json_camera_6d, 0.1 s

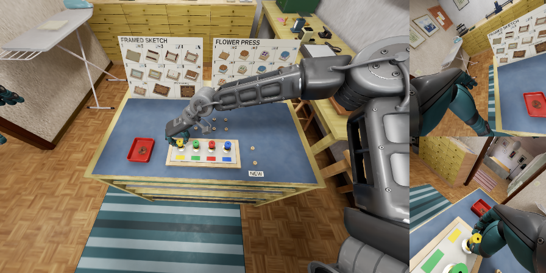R -102 23 559, 0 54 84, -99 10 -6, 18, tips 16 29 124, 24 61 126, 6 64 125, -10 43 56. L -412 -41 283, 0 53 85, 41 77 -49, 96, tips 15 12 123, 21 -106 124, 4 -106 125, -13 -107 122. Base. Head -24 58. Camera 1430, 0 -53 -85
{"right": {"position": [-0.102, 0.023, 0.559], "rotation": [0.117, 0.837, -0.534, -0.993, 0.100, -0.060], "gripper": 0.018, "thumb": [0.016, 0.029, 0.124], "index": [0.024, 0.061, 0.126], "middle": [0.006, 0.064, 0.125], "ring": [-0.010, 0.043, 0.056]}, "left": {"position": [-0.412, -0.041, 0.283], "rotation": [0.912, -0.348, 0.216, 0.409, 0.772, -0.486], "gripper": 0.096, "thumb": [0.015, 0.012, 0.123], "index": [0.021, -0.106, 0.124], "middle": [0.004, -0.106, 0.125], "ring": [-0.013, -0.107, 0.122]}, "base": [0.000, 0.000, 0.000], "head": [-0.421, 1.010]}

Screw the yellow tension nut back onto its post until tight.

{"right": {"position": [-0.102, 0.024, 0.558], "rotation": [-0.047, 0.842, -0.537, -0.999, -0.038, 0.028], "gripper": 0.003, "thumb": [0.019, 0.051, 0.117], "index": [0.022, 0.052, 0.122], "middle": [0.006, 0.053, 0.121], "ring": [-0.010, 0.043, 0.056]}, "left": {"position": [-0.412, -0.041, 0.283], "rotation": [0.912, -0.347, 0.217, 0.409, 0.772, -0.486], "gripper": 0.096, "thumb": [0.015, 0.012, 0.123], "index": [0.021, -0.106, 0.124], "middle": [0.004, -0.106, 0.125], "ring": [-0.013, -0.107, 0.122]}, "base": [0.000, 0.000, 0.000], "head": [-0.421, 1.010]}
